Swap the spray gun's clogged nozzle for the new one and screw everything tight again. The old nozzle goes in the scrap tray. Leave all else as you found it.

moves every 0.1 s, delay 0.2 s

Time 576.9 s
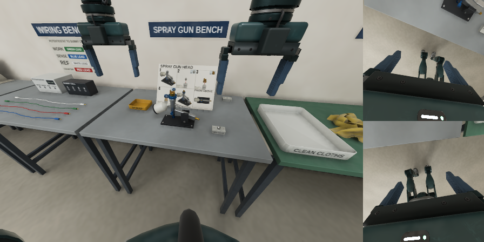C536 R538528319500600501600500494110e595486272 L450527350500600500600500494110e413488286

hold
B503501498
B510505494
B521510487
B532515480
B541519475
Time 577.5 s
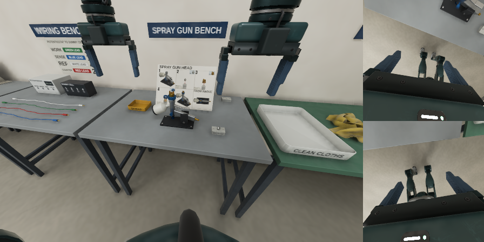C536 R538528319500600501600500494110e595486272 L450527350500600500600500494110e413488285

B548522471
B554524467
B559526464
B561527462
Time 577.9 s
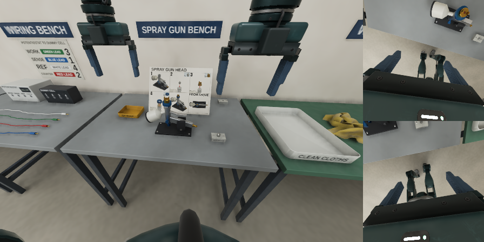C536 R538528319500600501600500494110e595486271 L450527350500600500600500494110e413488282

B561527462
B558526464
B555524466
B549522469
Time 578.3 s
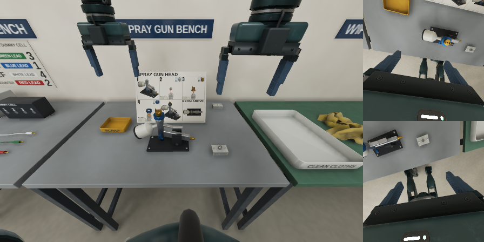C536 R538528319500600500600500494110e595486270 L450527350500600500600500494110e413488282

B542519474
B533516480
B524511485
B513506491
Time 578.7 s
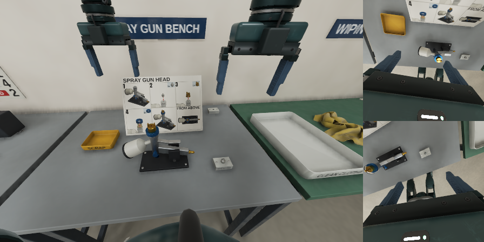C536 R538528319500600500600500494110e595486271 L450527350500600499600500494110e413488283

hold
hold
hold
hold
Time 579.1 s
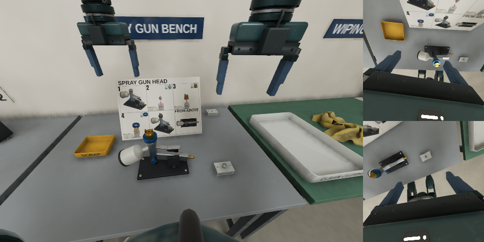C536 R538528319500600500600500494110e594486272 L450527350500600500600500494110e413488286

hold
hold
hold
R495502500500509500500 L496503494500499500497
R490504501500520500495 L490508487500498500489
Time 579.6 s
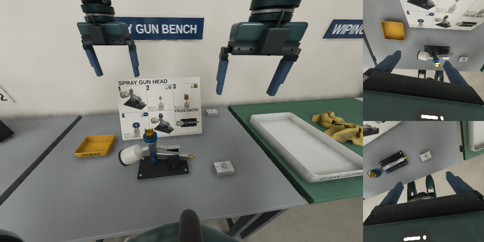C536 R538528319500600501600500494110e595486272 L450527350500600500600500494110e413488286

R482506501500533500500 L482513479500496500500e470508486
R477507501500543500496e478486498 L477516472500495500492e462512482
R474508502500549500500e474484497 L474519467500494500500e460513476
R474509502500552500497e472484497 L473520465500494500492e461517474
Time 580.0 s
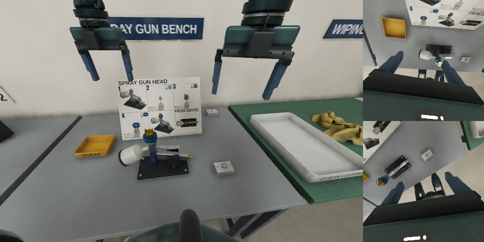C536 R534529320500600500594500467105e591484272 L445530345500600500600500497099e405489283

R474510502500553500500e474490501 L473520464499494500500e462522474
R473510502500553500496e475493503 L473521465499494500491e462530476
R473510502500553500500e476496505 L472521465499493500500
R473509502500553500496e476496504 L472521465499493500492e468536474
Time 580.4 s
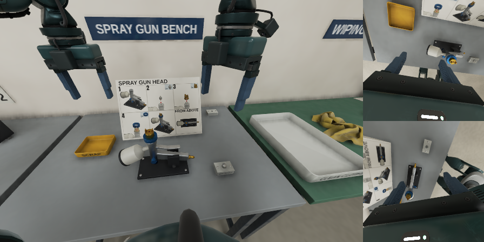C536 R522533321500600500546500411098e579478272 L434538330500600500600500506083e388496272

R473509501500553500500e477499506 L473520465500494500500e471539474
R473509502501553500497e475498504 L475519467500495500496e475542476
R473510501500553500500e475500504 L478516472499495500500
R473509502500553500496e474500503 L482513478499496500500
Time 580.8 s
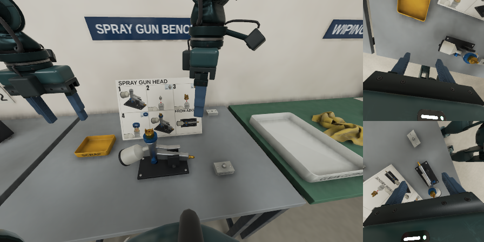C536 R511537321500600500470500405090e568476274 L422547315500600501599500516066e374512261

R473510502500553500500e475502504 L488509485499497500500
R473509502501553500496e473501502 L492506490
R473509502500553500500e473503502
R473509502500553500497e475505504 L499500498500500501497
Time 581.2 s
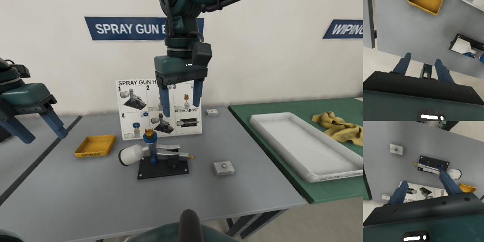C536 R499541322500600500411500454083e557477276 L415553305501600500598499522062e368525252

R474510502500553500500e478509508
R473510502500552500496e481512510 L500500500500500500500
R473511502500552500500e481514511
R474512501500550500500e482514511
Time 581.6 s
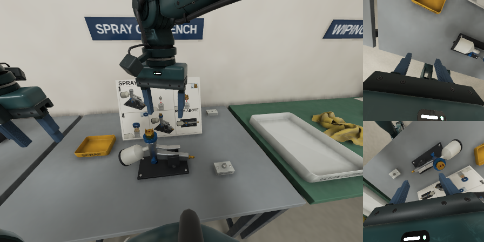C536 R487545323500600500405500530076e546479278 L414554304500600500597500522059e367527251

R479514501500543499500e486515512
R484516500500533500500e491515513
R491515500500519500500e497511510
R497512500500506500497
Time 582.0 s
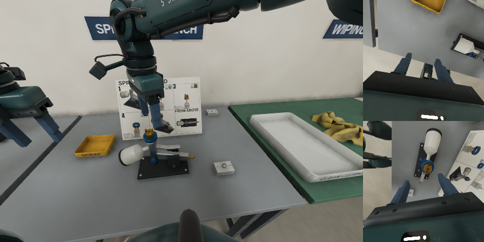C536 R477550324500600500448500585072e538485283 L414554304500600500597500522059e367527251

R500507500501501500497
R500504500
hold
hold
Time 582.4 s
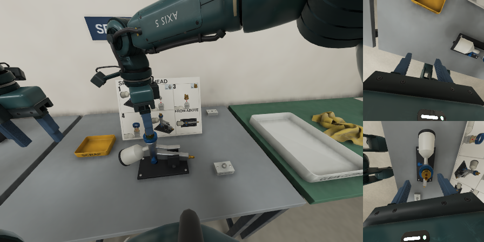C536 R474555324500600500463500593069e537488286 L414554304500600500597500522059e367527251

hold
R500509503499500500496
R500519506499500501491
R500528506e502515514
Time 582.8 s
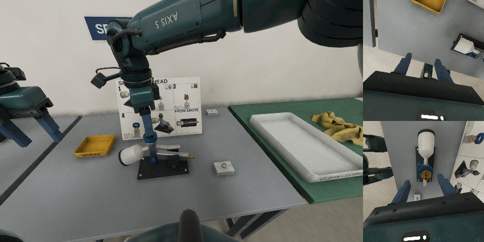C536 R474556324500600500463500593065e537488285 L414554304500600500597500522059e367527251

R500530503e503517515
R499525501
R500517500
R500508499
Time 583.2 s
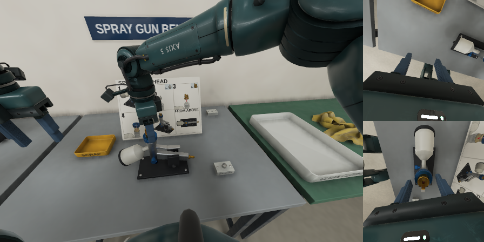C536 R474568326500600499463500593060e538494290 L414554304500600500597500522059e367527251

R500503500500500500497
R500500500
R500500500500499500460
R500499500500500500460
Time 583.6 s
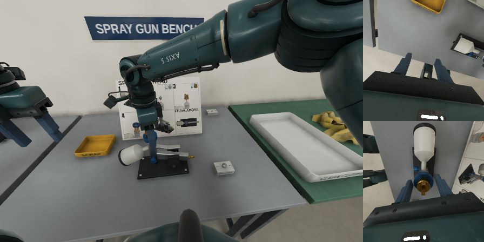C536 R474571326499600499463500593057e538495292 L414554304500600500597500522059e367527251

R500500500500500500460
R500500500500500500490
R500500500500500500490
R500500500500500500490
hold
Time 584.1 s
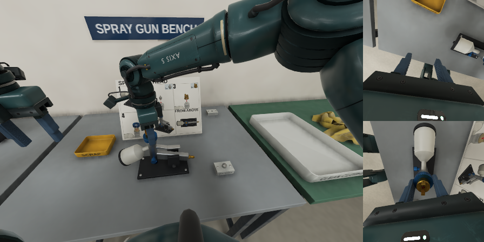C536 R474571326499600500462500593044e538495292 L414554304500600500597500522059e367527251

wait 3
R500500500500478500500
R500499500500456500500
R500499499500446500500
R500499499500445500500
R500499499500445500500
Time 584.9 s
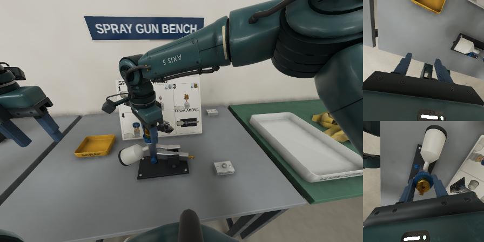C536 R474571326500600500429500570044e539497293 L414554304500600500597500522059e367527251

R500499499500445501500
R501499499500445501500
R501499499500445501500e505508506
R501499498500446501500
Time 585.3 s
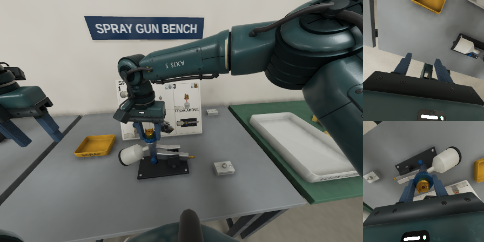C536 R474571326501600500400501496044e542503297 L414554304500600500597500522059e367527251

R501499498499446501500
R501499499499446501500
R501499499499445501500
R501499499499445501500
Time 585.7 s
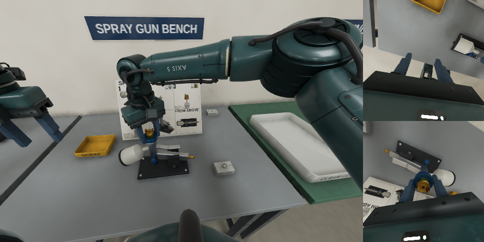C536 R474571326501600501433501426044e543507300 L414554304500600500597500522059e367527251

R501498499499446501500
R502498499499446501500e503507504
R501498499499446501500
R501498500499446501500
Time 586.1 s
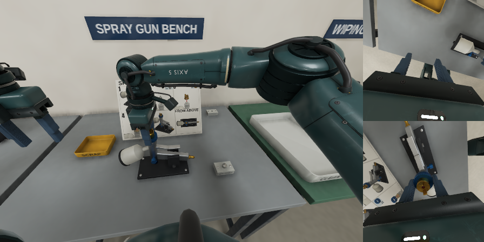C536 R474571326501600501508501400044e545512302 L414554304500600500597500522059e367527251

R501498500499445500500
R501498500499445500500
R501498500499446500500
R501498500499446500500e501506502
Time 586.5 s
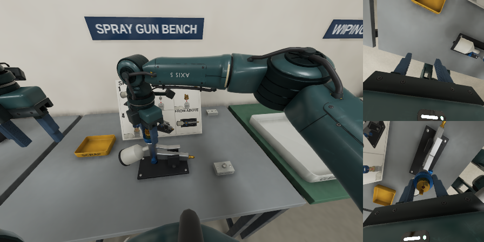C536 R474571326500600501577501437044e545515304 L414554304500600500597500522059e367527251

R500498501500446500500
R500498501500446500500
R500498501500446500500
R500498501500445500500
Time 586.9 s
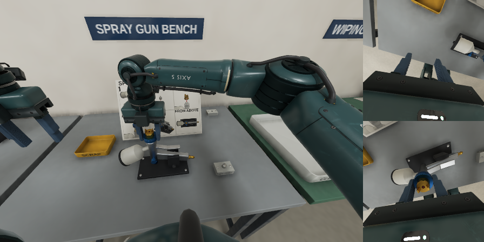C536 R474571326500600501599500512044e546519305 L414554304500600500597500522059e367527251

R499498500500449500500
R499498500500468500500
hold
R499498500500498500500 L500500500
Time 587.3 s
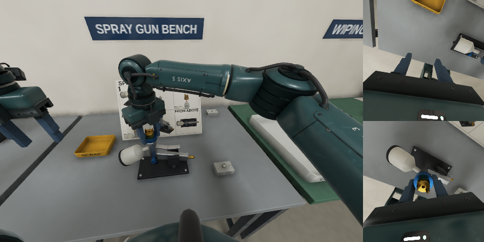C536 R474571326500600500565500576044e546522306 L414554304500600500597500522059e367527251

hold
hold
R500500500500500500500
hold
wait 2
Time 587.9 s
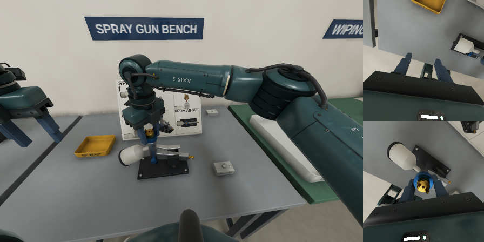C536 R474571326500600500561500579044e546523306 L414554304500600500597500522059e367527251

R500500500500500500510
hold
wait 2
R500500500500502500500
R499499500500518500500
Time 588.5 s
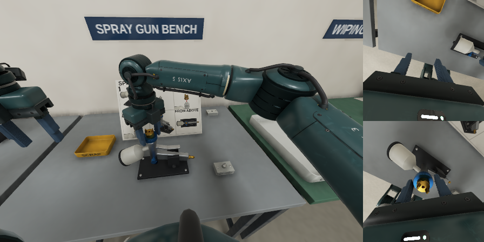C536 R474571326500600500561500579054e546522306 L414554304500600500597500522059e367527251

R499498500499539500500
R499499499499550500500
R500500500500552500500
R500500500500553500500
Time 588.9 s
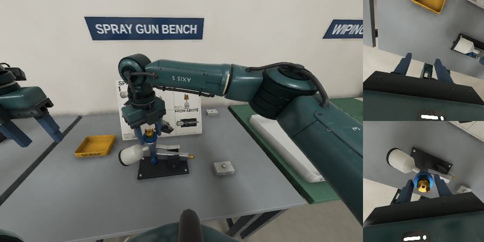C536 R474571326500600500581500559054e546522306 L414554304500600500597500522059e367527251

R500500500500553500500
R501500500500553499500
R501500500500553499500
R500500500500553500500
